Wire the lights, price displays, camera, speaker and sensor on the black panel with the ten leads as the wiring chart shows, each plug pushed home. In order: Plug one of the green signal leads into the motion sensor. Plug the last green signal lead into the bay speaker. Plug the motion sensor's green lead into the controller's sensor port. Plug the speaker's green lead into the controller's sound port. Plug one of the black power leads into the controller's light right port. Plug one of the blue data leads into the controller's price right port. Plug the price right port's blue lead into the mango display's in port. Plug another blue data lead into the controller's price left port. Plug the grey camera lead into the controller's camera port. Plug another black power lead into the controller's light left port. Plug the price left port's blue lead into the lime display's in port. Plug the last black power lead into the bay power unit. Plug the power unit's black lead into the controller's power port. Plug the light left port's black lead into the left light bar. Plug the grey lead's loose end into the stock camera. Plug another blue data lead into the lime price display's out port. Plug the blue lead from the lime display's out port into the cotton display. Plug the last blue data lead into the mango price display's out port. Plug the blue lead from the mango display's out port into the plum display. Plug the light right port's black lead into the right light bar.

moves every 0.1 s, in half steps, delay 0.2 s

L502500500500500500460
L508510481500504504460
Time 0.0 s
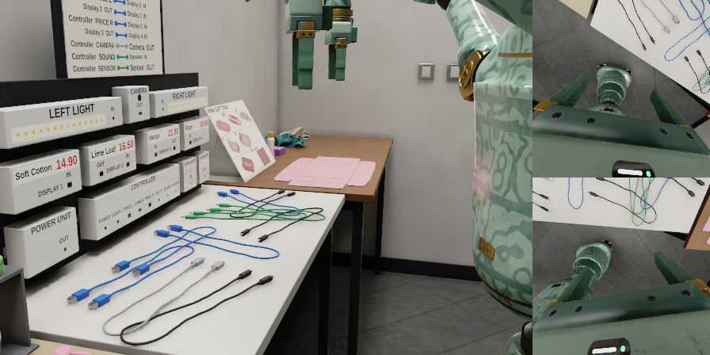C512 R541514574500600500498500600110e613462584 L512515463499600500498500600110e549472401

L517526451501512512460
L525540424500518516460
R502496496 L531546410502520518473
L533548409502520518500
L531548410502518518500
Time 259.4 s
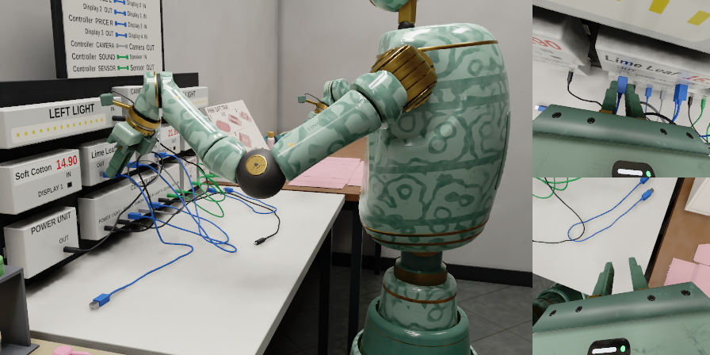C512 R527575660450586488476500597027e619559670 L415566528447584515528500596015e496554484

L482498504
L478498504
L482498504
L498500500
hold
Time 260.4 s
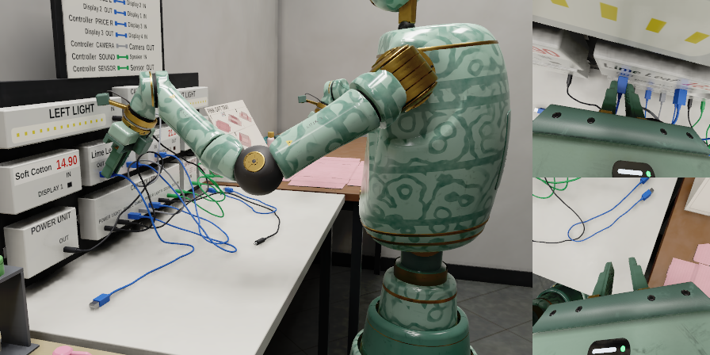C512 R527575660450586488476500597027e619559670 L413566528448584515528500596015e495553485

hold
hold
hold
L500500500
hold
hold
hold
L500500500500500500513
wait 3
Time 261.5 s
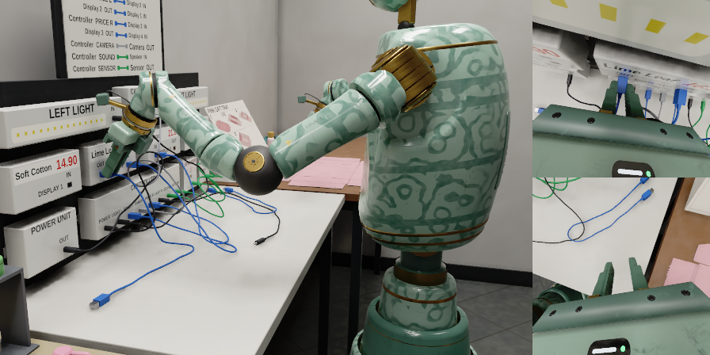C512 R527575660450586488476500597027e619559670 L413566528448584515528500596020e495553485

L506494499
L523478492502500504500
L546462486
L569450476500502502500
L583450468500506500500
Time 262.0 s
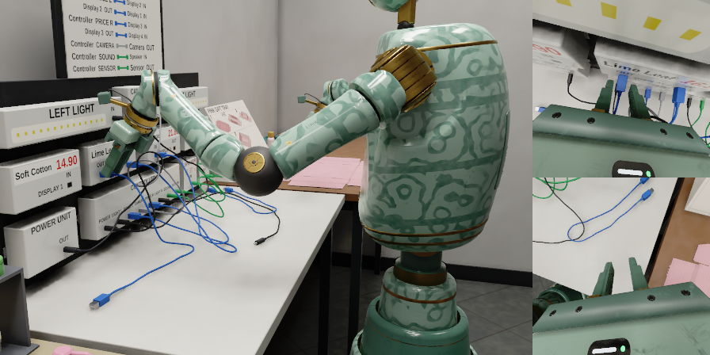C512 R527575660450586488476500597027e619559670 L415565528447583515528500596028e496554484

L593464457500508502500
L597486447500510502500
L598508443500514500500e558520415
L598524443498520498500e572522416
L594536445496526496500e584524422
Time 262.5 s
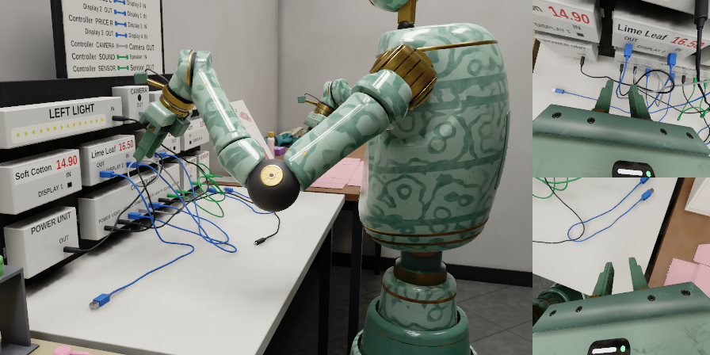C512 R527575660450586488476500597027e619559670 L436554518445581519532500595028e503557468

L592544444497532494500e593524430
L590550444495534491500e600526443
L590552444495536491500e603526456
L583546450495534493500e597524469
L577544455495530493500e592522481
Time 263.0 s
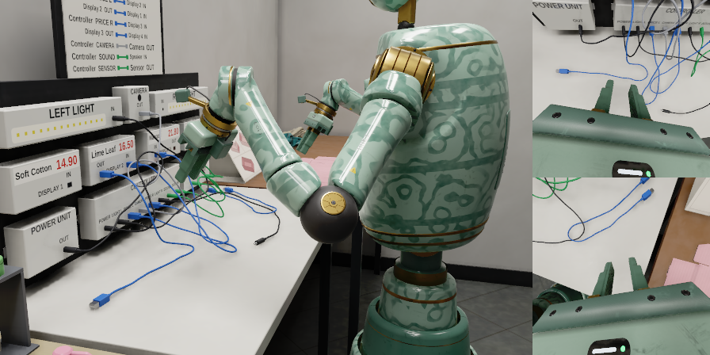C512 R527575660450586488476500597027e619559670 L460564503453583530554501584028e527565449

L564534462496520496500e577516489
L549524471496512496500e561512496
L528514483e532504497
Le512500497
hold
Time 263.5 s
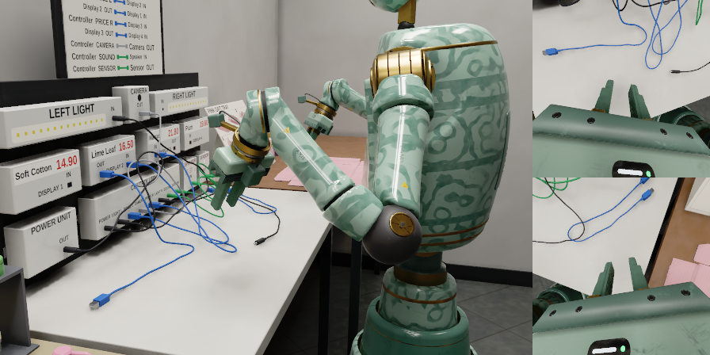C512 R527575660450586488476500597027e619559670 L478573492463585536571501571028e549571445

L500500500500500500500
hold
hold
hold
L500498504500502500500
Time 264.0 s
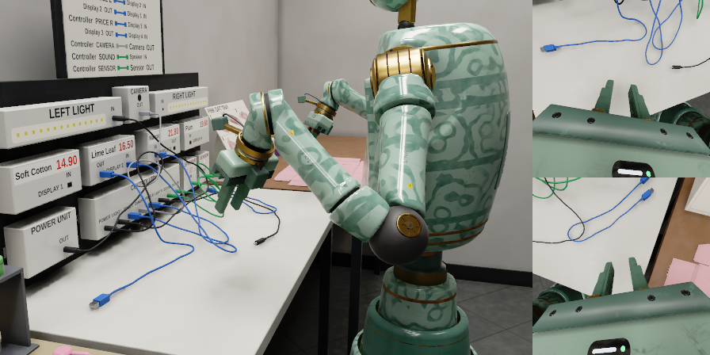C512 R527575660450586488476500597027e619559670 L480574491464586536571501570028e550571445

L497492514500504502500
L491488527502508504500e477490492
L488482539502514504500e467484489
L489478549502516504500e457478490
L490474559501520506500e451472489
L494474564501522506500e447466487
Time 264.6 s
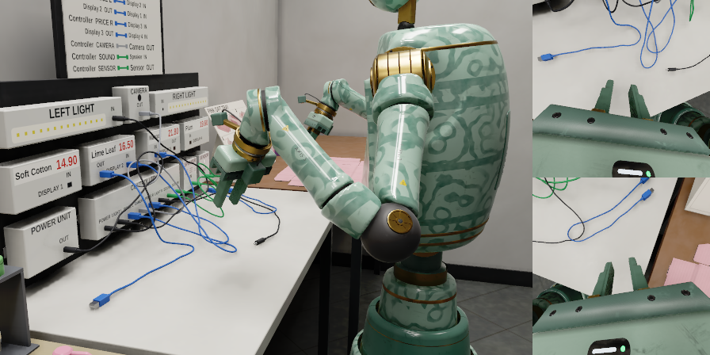C512 R527575660450586488476500597027e619559670 L478572496464585539576502566028e546569444

L496476564499524506500e443456485
L500478562497524506500e443446483
L505482557495522506500e448438481
L508488545494520503500e452430477
L509496531492516501500e460424474
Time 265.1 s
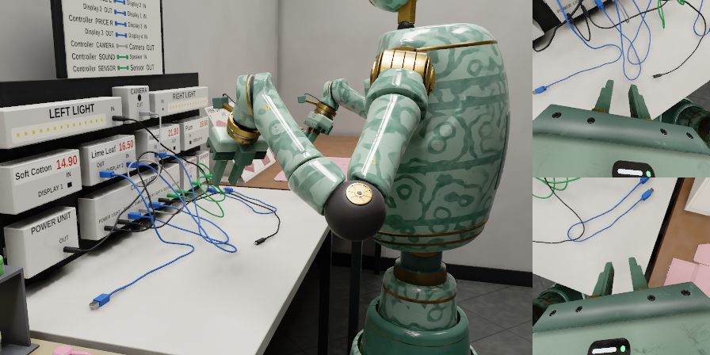C512 R527575660450586488476500597027e619559670 L476566513468584544587507549028e531558440

L511504515492512499500e473418471
L510508499492506499500e487414469
L506512482492500497500e499412468
L503514468492494495500e511414467
L502516456494490495500e523422470
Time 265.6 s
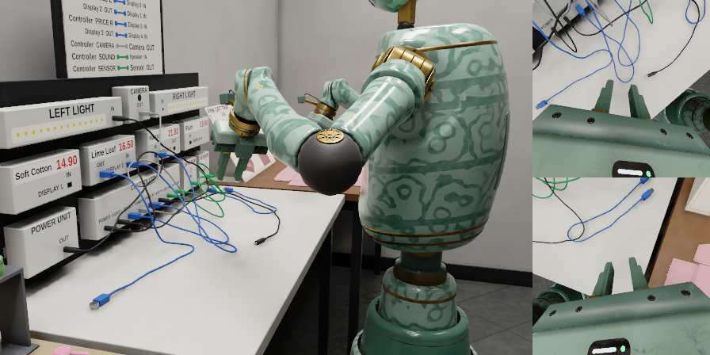C512 R527575660450586488476500597027e619559670 L478565520472587541592512537028e521537434

L503516448497486494500e533426469
L501514444501482494500e541436472
L502512442502478496500
L503512442504478496500
Re500498500 L505510446509478495500e554468481
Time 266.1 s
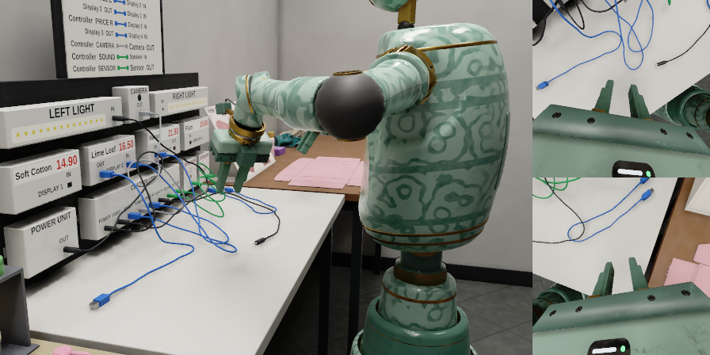C512 R527575660450586488476500597027e619559670 L478569509472590534588510546028e528517425

L505508452510478497500e552478483
L506506460510480499500e547486488
L507508467508482497500e541496488
L506506474508484499500
L504504482506488499500
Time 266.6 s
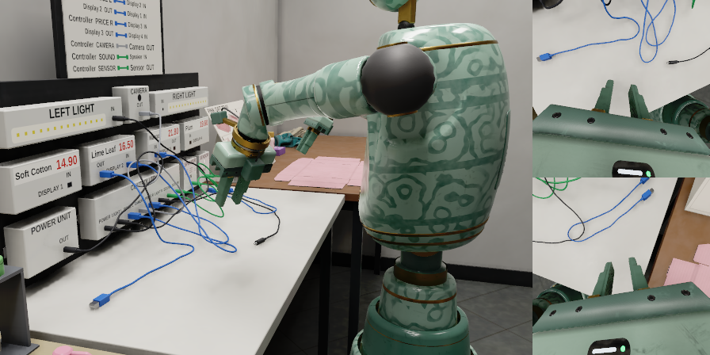C512 R527575660450586488476500597027e619559670 L479572495468588534578504562028e542510420

L505504488504492498500
hold
L500500498
hold
hold
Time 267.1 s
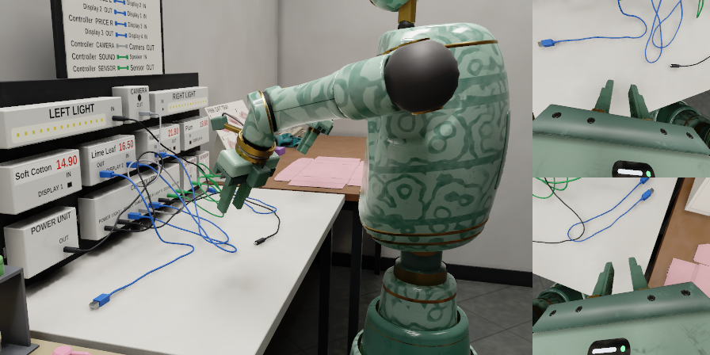C512 R527575660450586488476500597027e619559670 L480573491465587536572500570028e548509419

hold
L490504497502488500500
L478508494502474502500
L471508489500466502500
L469506487500464502500
L465506483500462502500
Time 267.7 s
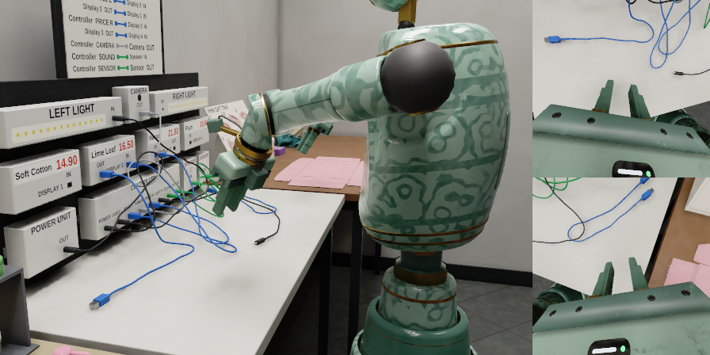C512 R527575660450586488476500597027e619559670 L477574490461586532563500578028e546509419

L465506483502462502500
L464506480502460502500
L464506478500462502500
L464508478500462502500
L464508478500462502500
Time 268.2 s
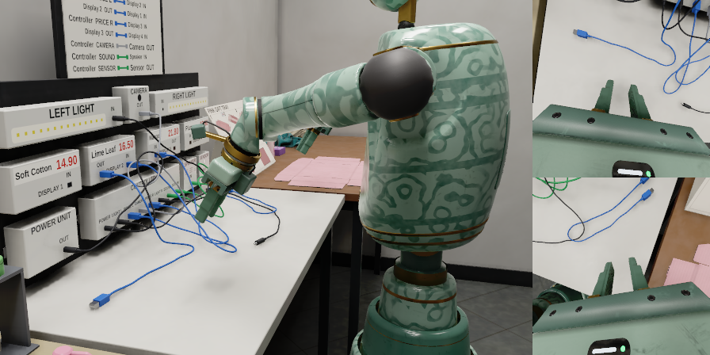C512 R527575660450586488476500597027e619559670 L467576485451585517532499595028e540511421

L464510480500462502500
L462510480498462502500
L462510480498462502500
L462512478500462502500
L462514478500462504500
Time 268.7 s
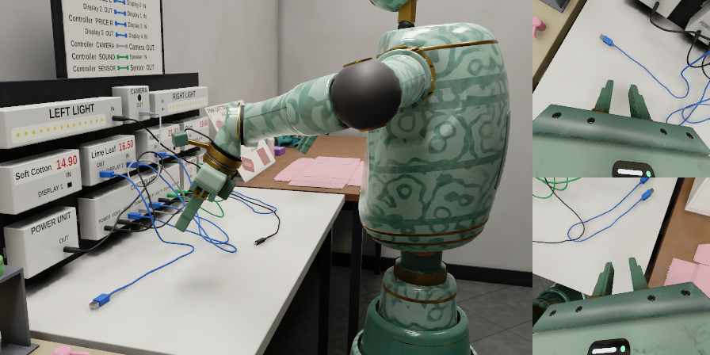C512 R527575660450586488476500597027e619559670 L457579480447585499497500600028e531515424

L462514478498462504500
L462516480498462502500e455512526
L462516480498462502500
L462516480498462504500
L463520482498462504500
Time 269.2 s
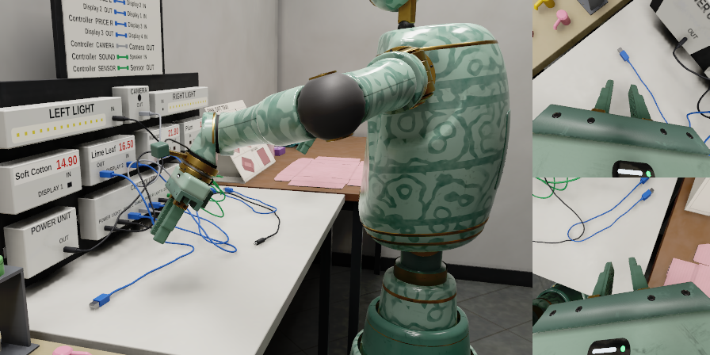C512 R527575660450586488476500597027e619559670 L447583474449583480463500593028e521519429

L463522484498464502500
L463524484498464502500
L463526484498462502500
L465528487498462504500
L465530489498462504500
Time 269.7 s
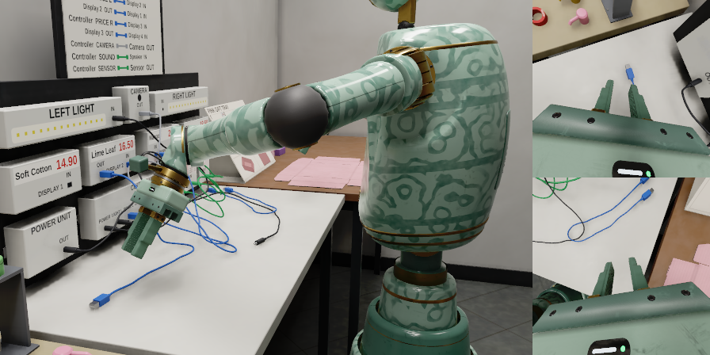C512 R527575660450586488476500597027e619559670 L437589470457582461433500575028e509524438

L465532489498464502500
L467534493498466502500
L472534495498470502500
L478530500498474502500
L484526502498480502500
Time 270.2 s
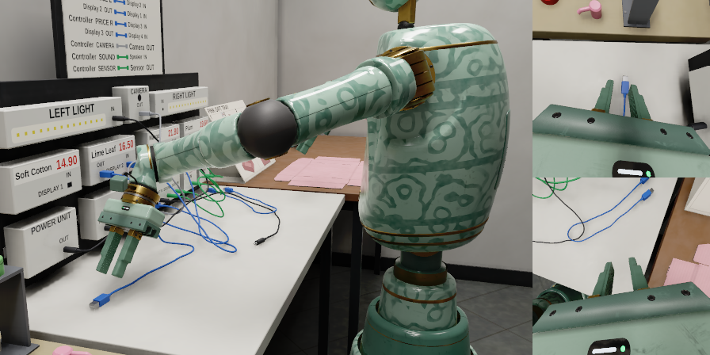C512 R527575660450586488476500597027e619559670 L428598467471580448412500548028e499530452

L492516503500488502500
hold
L500498500
hold
hold
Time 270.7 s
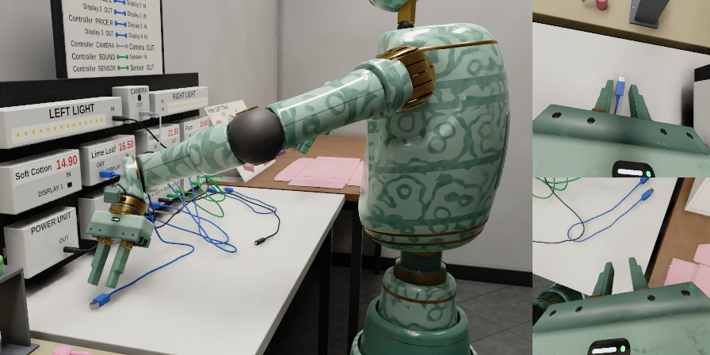C512 R527575660450586488476500597027e619559670 L425603467478580444407500537028e495534461

hold
L500502500
L502506504500498498500
L502508504500496498500
L500508502
L500510500
L502510500
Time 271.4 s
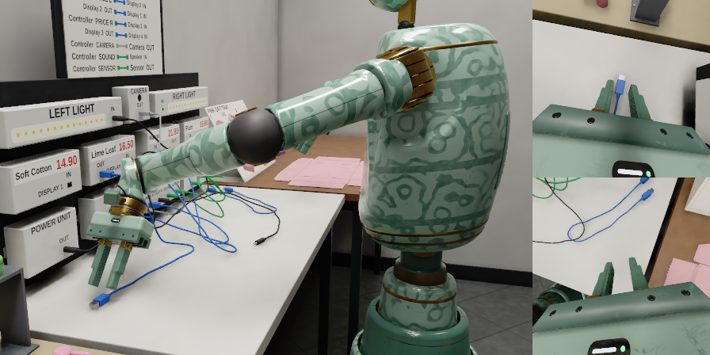C512 R527575660450586488476500597027e619559670 L425604468479580444407500536028e494534462

L502510500
L500512500
L500512500
L500510500
L500508500
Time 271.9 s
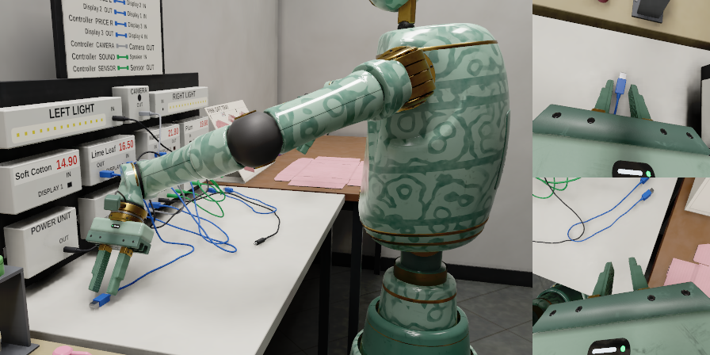C512 R527575660450586488476500597027e619559670 L425607468479580443406500535028e494536463

L500508500
L500506500e498496502
L502506498
L500504498
L502506500
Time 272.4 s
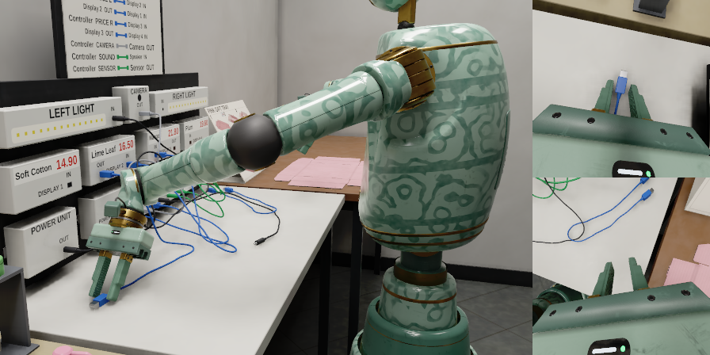C512 R527575660450586488476500597027e619559670 L425609468479580444406500535028e494537465

L502510500
L500500500
hold
hold
hold
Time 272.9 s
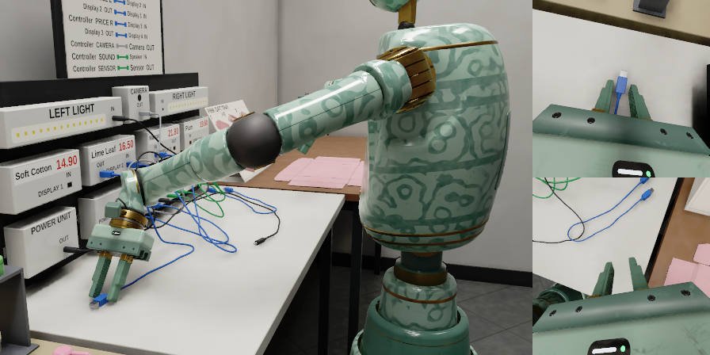C512 R527575660450586488476500597027e619559670 L425610468479580443406500535028e494536465

hold
hold
L502500500500500500472
hold
hold
hold
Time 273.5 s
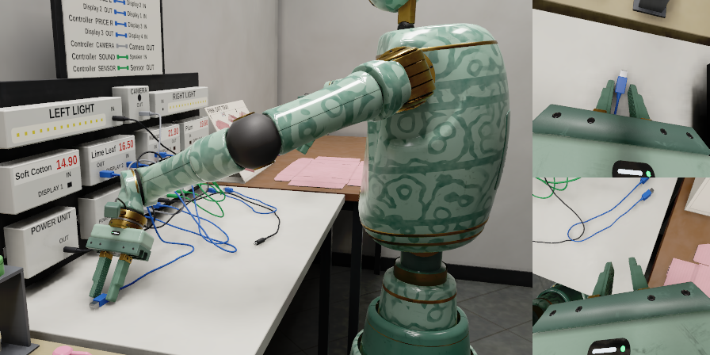C512 R527575660450586488476500597027e619559670 L425610468479580443406500535015e494537465

L500496498
L500482498
L500466500
L502450500
L502448500
L500466498
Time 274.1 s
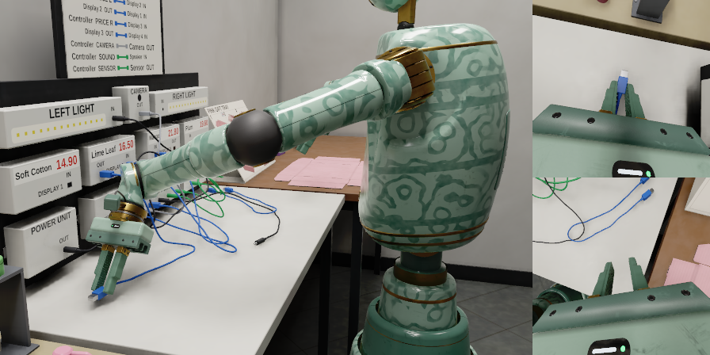C512 R527575660450586488476500597027e619559670 L425605468479580444407500536015e494535463

hold
L500498500500500500500
hold
hold
L500464504500510500500
